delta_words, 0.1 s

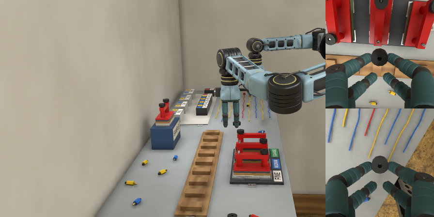R 402 462 2071, 0 100 1, 98 0 21, 22, tips 19 -19 131, 19 20 131, -19 13 129, -19 -13 130. L 207 433 1511, 0 100 1, -13 1 -99, 21, tips 19 18 131, 19 -19 131, -19 -12 130, -19 14 130. Base. Camera 596, -2 24 97, 100 6 0

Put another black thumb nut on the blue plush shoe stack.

R right 1 down 1 away 3 tipaway 0 close 16t500504499i500493498 L right 1 up 1 away 3 tipaway 0 close 15t500496499i500508498m500501500r500499499 B500500500
